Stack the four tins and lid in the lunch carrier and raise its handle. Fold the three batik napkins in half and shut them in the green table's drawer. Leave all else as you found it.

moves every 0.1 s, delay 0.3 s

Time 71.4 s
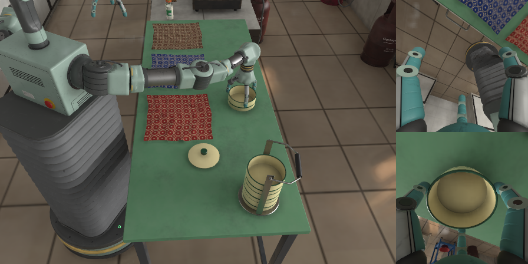C547 R557744539500600500488500599127t500428648i562535648m439535647e504681492 L399674603500600500590500457142t500582647i571459647m429459647e330625593

hold
R498492499m524486502
R498484499
R497473497
R495465492
R491463480500503500500
R486467466500506500500
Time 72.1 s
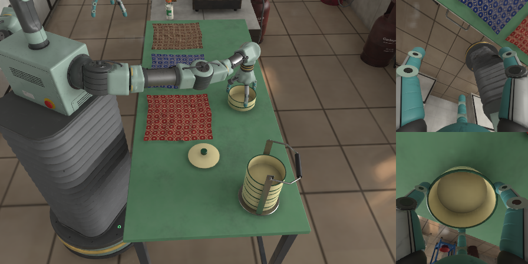C547 R557741538500600500488500599126t500429648i562535648m439535647e504679491 L399674603500600500590500457142t500582647i571459647m429459647e330625593

R483473455500508500500
R481477449500509500500
R480479448500509500500
R480480448500509500500
R480480448500509500500
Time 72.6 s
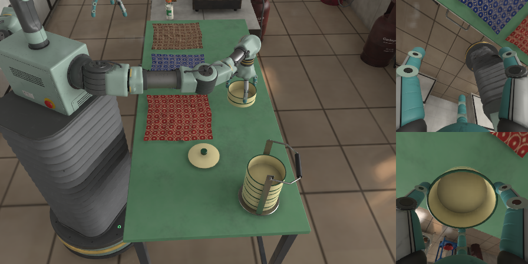C547 R553730528500600500494500600126t500429648i562535648m439535647e508675470 L399674603500600500590500457142t500582647i571459647m429459647e330625593

R481480449500509501500
R481480448500509501500
R481480448500509501500
R481480448500509500500
R481480448500509500500
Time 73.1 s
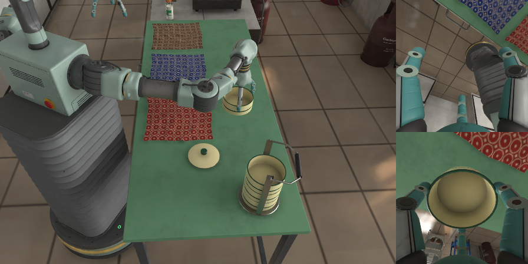C547 R546723507500600500507500600126t500429648i562535648m439535647e507670446 L399674603500600500590500457142t500582647i571459647m429459647e329625593

R481480449500509500500t500516502i476486502m524485502
R481480449500509500500
R481481448500509500500
R481481448500509500500
R482481447500509500500e473485460
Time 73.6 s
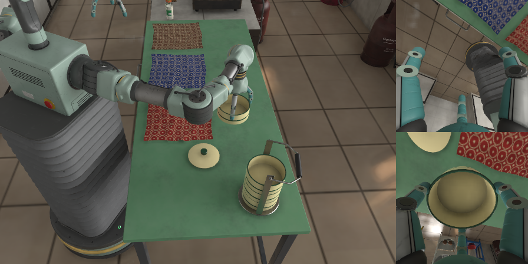C547 R540716487500600501520499598126t500429648i562535648m439535647e500662425 L399674603500600500590500457142t500582647i571459647m429459647e330625593

R483481447500509500500
R485482447500509501500
R486483447500509501500
R487483446499509501500
R488483446499509500500
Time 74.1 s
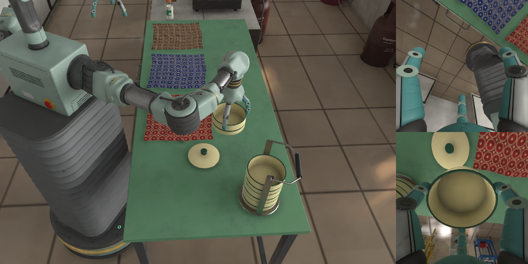C547 R533709466501600501532499595126t500428648i562535648m439535647e488655408 L399674603500600500590500457142t500582647i571459647m429459647e330625593

R490484445499509500500e469489474
R491484445500509500500e470492476
R492485445500509500500
R492485445500509500500
R492486444500509500500
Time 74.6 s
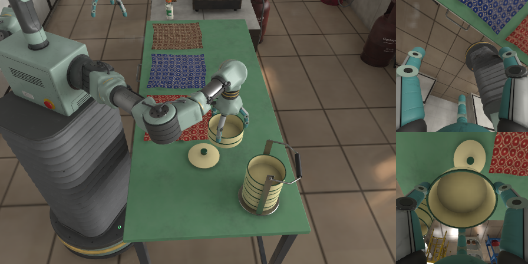C547 R529703444500600500544500590126t500428648i562535648m439535647e475650396 L399674603500600500590500457142t500582647i571459647m429459647e330625593

R493486445500509500500
R499486446500509500500
R508487451499508500500
R520490462499506500500
R529494476
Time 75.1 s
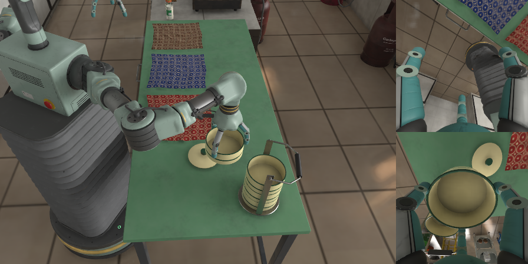C547 R527698422500600501555499584126t500428648i562535648m439535647e463646388 L399674603500600500590500457142t500582647i571459647m429459647e330625593

R530497488e525501516
R526499494
R515498497
hold
R500497499
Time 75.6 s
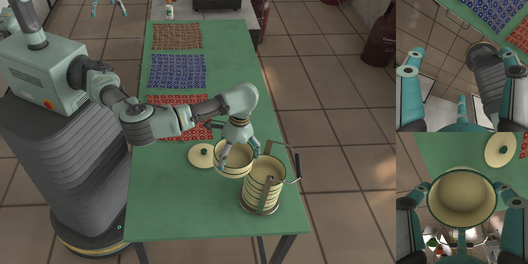C547 R536696410499600500560500580126t500428648i562535648m439535647e469644393 L399674603500600500590500457142t500582647i571459647m429459647e330625593

R498497499500500499500
hold
R499498500
R500499500
R503498500t500516502i476485503m523484502
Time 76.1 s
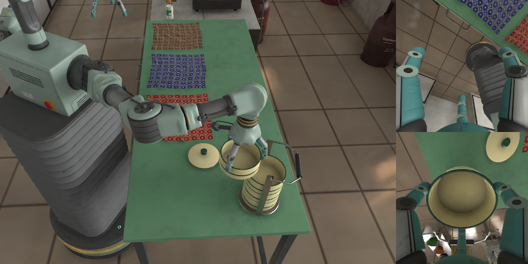C547 R539695409500600500560500580126t500428648i562535648m439535647e470644393 L399674603500600500590500457142t500582647i571459647m429459647e330625593

R506498499
R511498499
R515499498
R519499498
R520499497
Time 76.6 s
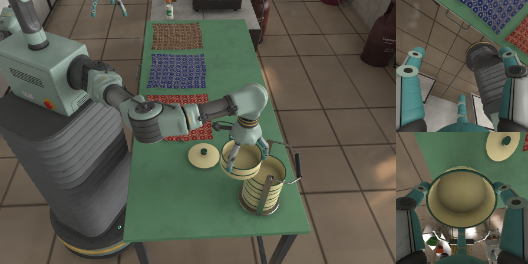C547 R540696409500600500560500580126t500428648i561534648m438534647e472644395 L399674603500600500590500457142t500582647i571459647m429459647e330625593

R521499497i478486502m525486502
R522498497
R522498497500500499500
R522499497
R522499497
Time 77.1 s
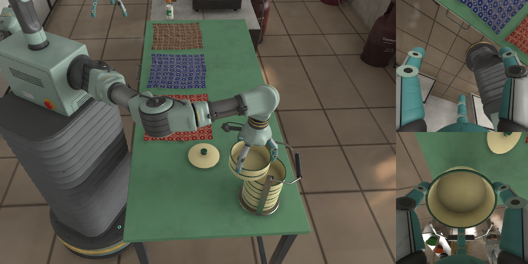C547 R549696408500600500560500580126t500428648i561534648m438534647e479644401 L399674603500600500590500457142t500582647i571459647m429459647e330625593

R521499497
R520499497
R516500498
R511500498
R506500499
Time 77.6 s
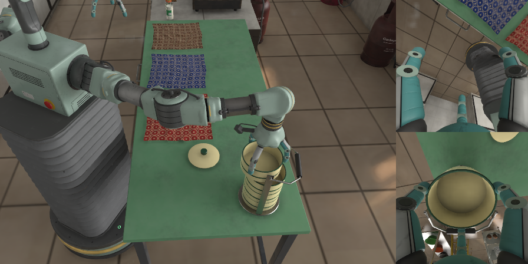C547 R558696407500600500560500580126t500428648i561534648m438534647e489645411 L399674603500600500590500457142t500582647i571459647m429459647e330625593

hold
R499498499
hold
hold
hold
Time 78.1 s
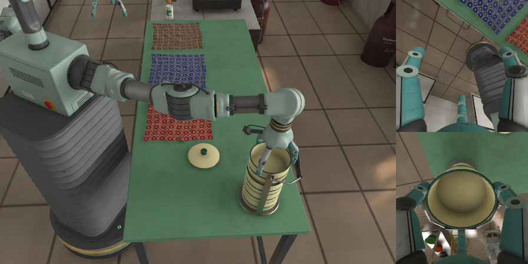C547 R563697407500600500560500580126t500428648i561534648m438534647e493647417 L399674603500600500590500457142t500582647i571459647m429459647e330625593

R498498500
hold
R497499500
R497501501
R497502501
R497503501
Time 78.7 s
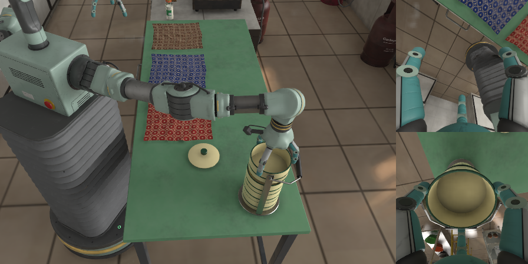C547 R563697407500600500560500580126t500428648i561534648m438534647e493647417 L399674603500600500590500457142t500582647i571459647m429459647e330625593

R497504500500500501500
R497504500
R497504500
R497504500
R497504500i478485502
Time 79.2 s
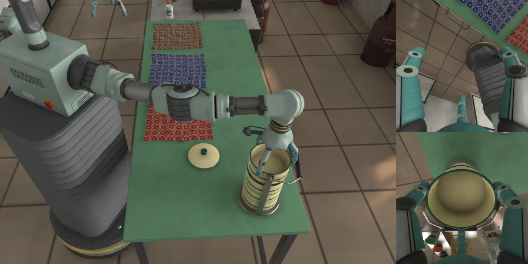C547 R563699407500600500560500580126t500428648i561534648m438534647e493648417 L399674603500600500590500457142t500582647i571459647m429459647e330625593

R497504500
R498504500
R498505500
R498498500
hold
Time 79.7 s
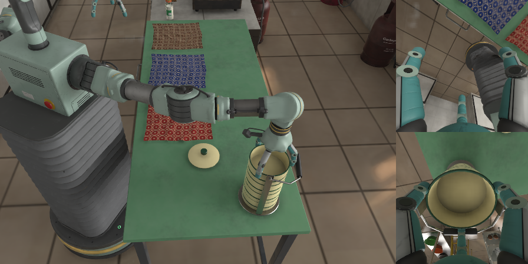C547 R562700407500600500560500580126t500428648i562534648m439534648e493649416 L399674603500600500590500457142t500582647i571459647m429459647e330625593

hold
hold
hold
hold
R498499499t500509502i489493502m512493502
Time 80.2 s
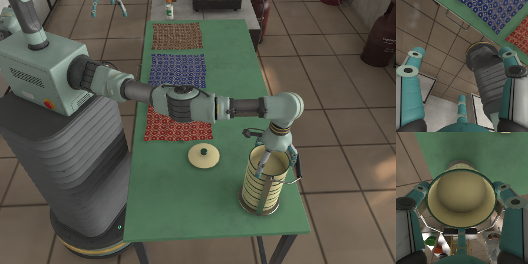C547 R563700407500600501560500580126t500427648i562534648m439534648e493649416 L399674603500600500590500457142t500582647i571459647m429459647e330625593

Rt500501500i500500501m500500501
Rt500498500i501501500m499501500
Ri501500500m499500500
hold
hold
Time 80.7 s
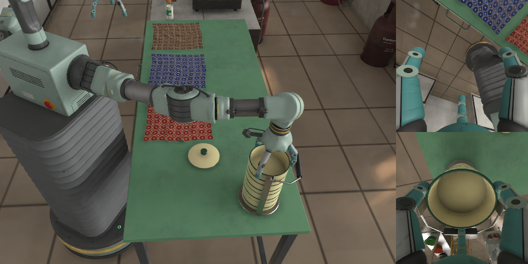C547 R563700407500600500560500580131t500425647i564535648m437535648e493649417 L399674603500600500590500457142t500582647i571459647m429459647e330625593

hold
hold
R498499501
hold
hold
R497499500
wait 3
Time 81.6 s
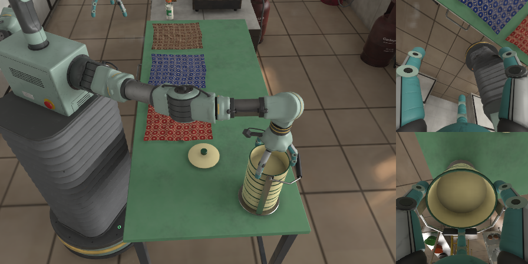C547 R563701407499600500560500580131t500425647i564535648m437535647e493649417 L399674603500600500590500457142t500582647i571459647m429459647e330625593

R497496499
R496493499500501499500
R496488499
R496484499
R497481499
R497481499m500500501
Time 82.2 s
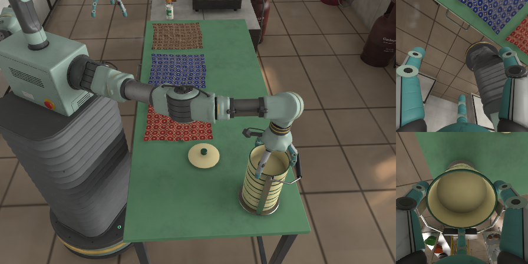C547 R562699407500600500561500580131t500425647i564535648m437535647e492648416 L399674603500600500590500457142t500582647i571459647m429459647e330625593

R496481500t500499500
R494482501i500501500m499501500
R491482501t500500499i500502499m499502499
R489484501i501503499
R488486501m499502499
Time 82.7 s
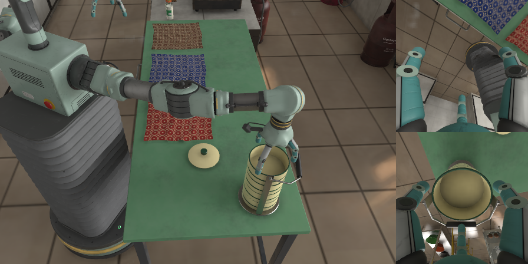C547 R562693407500600500561500579132t500425647i564535648m436535648e492644418 L399674603500600500590500457142t500582647i571459647m429459647e330625593

R490490501m499501499
R493493500
hold
hold
hold
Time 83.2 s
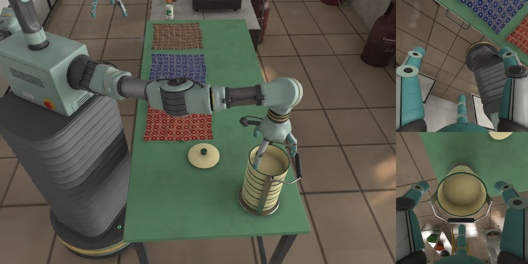C547 R559688407500600500561500579134t500425647i565537647m435537647e489640414 L399674603500600500590500457142t500582647i571459647m429459647e330625593

R491498501t500509500i494497499m507496500
R484497502t500513500i491495499m511494500
R472496503i491495500m510494500
R463495504t500507500i490494500m510494500
R453495505i489494500m511494500e460499460
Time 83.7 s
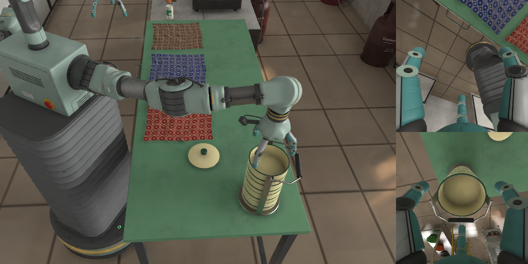C547 R557687408500600500561500579120t500433647i559534647m441534647e487640412 L399674603500600500590500457142t500582647i571459647m429459647e330625593

R446495507t500504500i490494500m510494500
R443499511501499500500t500505500i490494500m510494500
R445504516t500508500i490494500m510494500
R452513525501497501500t500509500i490494500m510494500
R461521533500495501500t500509500i490494500m510494500
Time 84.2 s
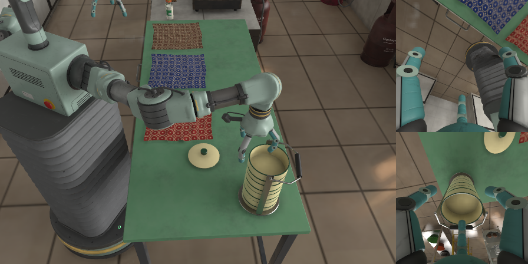C547 R542686410501600500561500579095t500441647i546527647m454526647e471639396 L399674603500600500590500457142t500582647i571459647m429459647e330625593

R470527539500493501500t500508500i496497500m504498500
R475531542500493501500t500511500i496497500m504498500e504527495
R478532542501493501500t500512500i496498500m503498500e508527498
R479533542501493501500t500502499i495497499m505497499e510527500
R480534540501493500500t500507498i487493496m513493496e511525502
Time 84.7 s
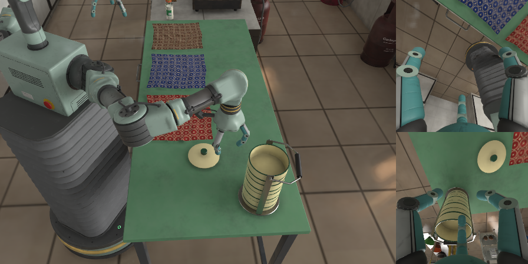C547 R525693421501600500556500583067t500454647i534519647m466519647e463645388 L399674603500600500590500457142t500582647i571459647m429459647e330625593

R480536539500493500500t500502500i498499500m502499500e513524504
R481539538500494500500t500510499i492496498m507496498e514525505
R483541536500494500500t500501501i506504502m494503502e516525507
R485544533500495500500i505503501
R487545530501495500500t500497501
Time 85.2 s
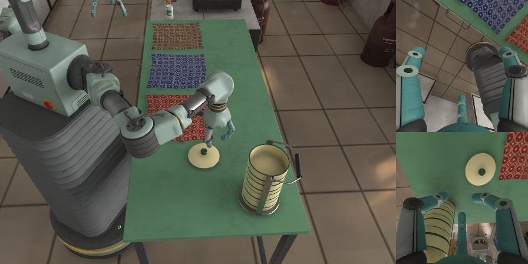C547 R517708438500600500548500588048t500464646i526515645m475515645e467655389 L399674603500600500590500457142t500582647i571459647m429459647e330625593

R488543526501495500500
R489539523501496500500
R491530518500496500500
R493523513
R495513508
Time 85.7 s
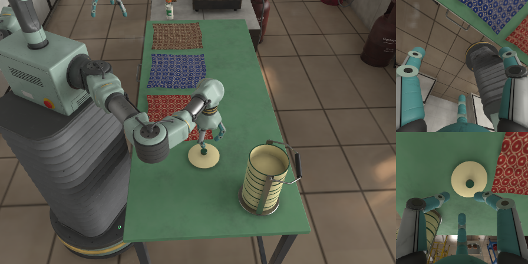C547 R512726450500600500542500591054t500465647i530518646m470517647e473664392 L399674603500600500590500457142t500582647i571459647m429459647e330625594

hold
hold
hold
R499498499
hold
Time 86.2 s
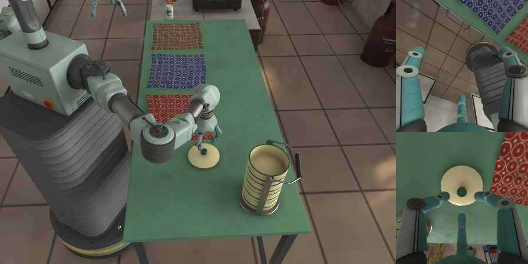C547 R510734455500600500539500592054t500465647i530518646m470517647e475666394 L399674603500600500590500457142t500582647i571459647m429459647e330625594

R500498499
R501498499
hold
R500498499
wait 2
R498501499t500505500i496498500m504498500
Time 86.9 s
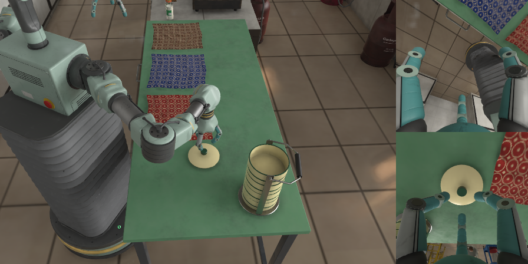C547 R510734455500600500539500592054t500465647i530518646m470517647e475666394 L399674603500600500590500457142t500582647i571459647m429459647e330625594

R498505499
R498511499t500505500i496498500m504498500
R499516500t500504500i496498500m504498500
R499520500t500503499i497498499m504498499e504510504
R499523500t500509497i490494496m511494496
R498523499t500502499i498499499m502499499
R498521500500500499500t500505499i493496498m507496498
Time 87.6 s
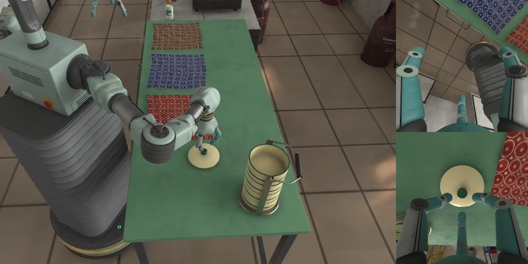C547 R510738455500600500539500592043t500471647i526515646m475515647e476667394 L399674603500600500590500457142t500582647i571459647m429459647e330625594

R498517499t500496502i504502503m495503502
R498512500
hold
R499502500
Rt500499500
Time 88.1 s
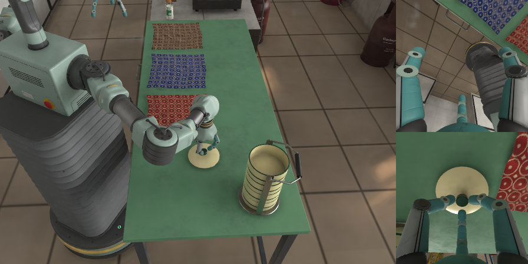C547 R510747455500600500539500592035t500474646i522513646m478513646e476670395 L399674603500600500590500457142t500582647i571459647m429459647e330625593

hold
hold
Rt500504500i496498500m503498501
Rt500512500i489494500m509494500
Rt500512500i489494500m510494500
Ri495497500m508495500
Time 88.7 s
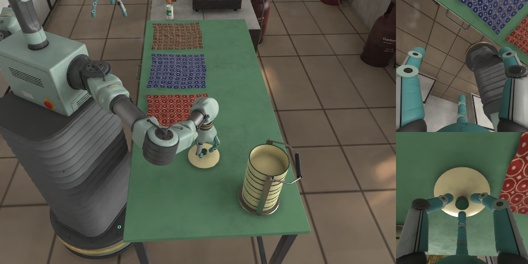C547 R510748455500600500539500592039t500473647i523514647m476514646e476670395 L399674603500600500590500457142t500582647i571459647m429459647e330625593

Rt500503498i494496496m505497497
Rt500508494i487492491m512493492
Rt500511493i483490489m516491490
Rt500509495i488493493m512493493
hold
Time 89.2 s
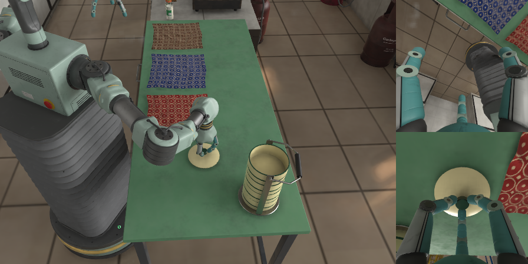C547 R510748455500600500539500592023t500481647i517510647m482510647e476670395 L399674603500600500590500457142t500582647i571459647m429459647e330625593

hold
Rt500510496i487493494m512493494
Rm513493494
Ri487493493m513493493
Rt500511495i486492492m513492493
R498498500m514492493
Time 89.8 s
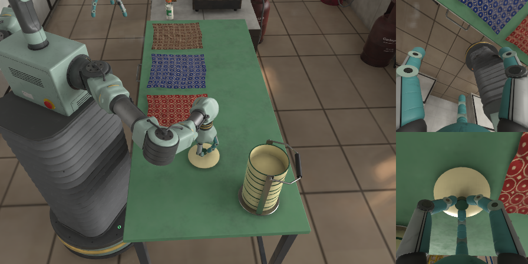C547 R510748455500600500539500592023t500481646i516509646m483510646e476670395 L399674603500600500590500457142t500582647i571459647m429459647e330625593

hold
Rt500512495i485492492m515492492
Rm515491492
hold
R499495499t500512494i484491491m516490491
R499489499t500513494
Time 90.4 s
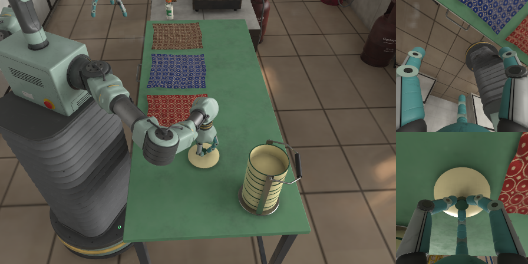C547 R510748455500600500539500592022t500481646i516509646m483510646e476670395 L399674603500600500590500457142t500582647i571459647m429459647e330625593

R499480499
R500470499i483490491m517490491
R501461497
R503454493e496489495
R505450489500501500500
R508449484500503500500
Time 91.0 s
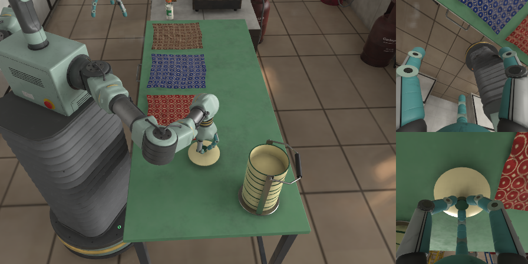C547 R510741454500600500539500592022t500481646i516509646m483510646e475668394 L399674603500600500590500457142t500582647i571459647m429459647e330625593

R510449481500504500500
R511450479500504500500
R512451478500504500500
R512451478500503500500
R512451477500503500500e496479500
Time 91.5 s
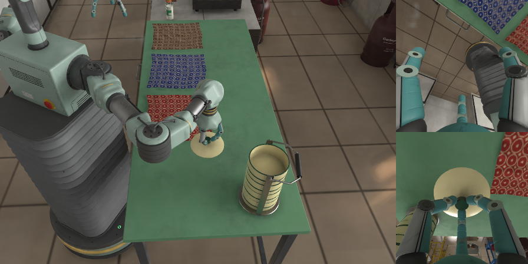C547 R514721449500600500542500591022t500481646i516509646m483509646e472661392 L399674603500600500590500457142t500582647i571459647m429459647e330625593

R512451477500503500500
R512452477500504500500
R512452477500504500500
R513453476499504500500
R515455474499504500500
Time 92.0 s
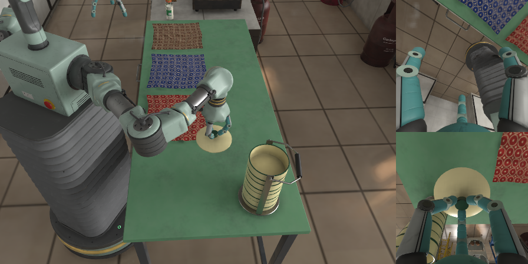C547 R520700439500600500547500588022t500481646i516509646m483509646e469652391 L399674603500600500590500457142t500582647i571459647m429459647e330625593

R519460470499504500500
R523468466500505500500
R527477462500506499500
R530485459500506499500e509490510
R530491459500506499500
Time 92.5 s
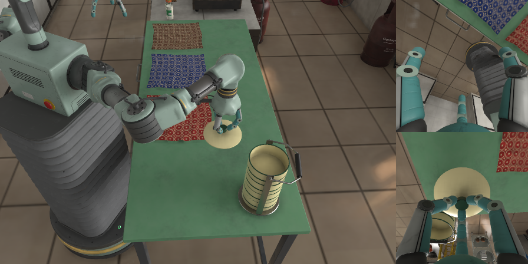C547 R527685429500600500551501586022t500481646i516509646m483509646e468640393 L399674603500600500590500457142t500582647i571459647m429459647e330625593

R528495462500505500500
R523497468500505500500
R517498476
R510497483499503499500i484490491m516489491
R505498491
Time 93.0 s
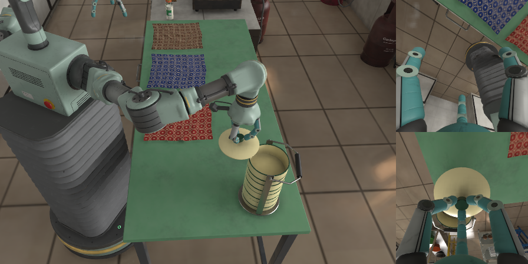C547 R540682413499600501559500581022t500481646i516509646m483509646e472637397 L399674603500600500590500457142t500582647i571459647m429459647e330625593

hold
hold
hold
hold
R500498499
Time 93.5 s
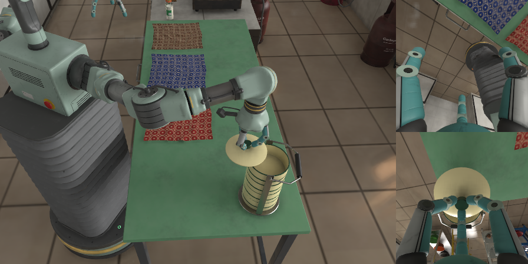C547 R542682409500600500560500580022t500481646i516509646m483509646e474636399 L399674603500600500590500457142t500582647i571459647m429459647e330625594

R503498499
R508498498
R512498498
R516499497
R519499498
R520499497
R521499497
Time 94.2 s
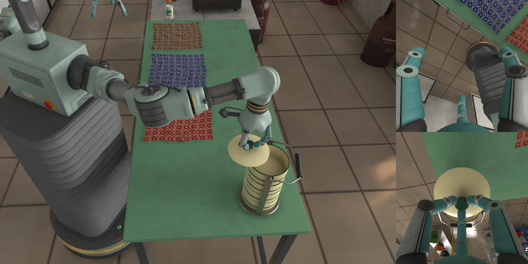C547 R545682409500600500560500580022t500481646i516509646m483509646e477636402 L399674603500600500590500457142t500582647i571459647m429459647e330625593

R521498497
R521499497
R520499497
R519501497
R515505497
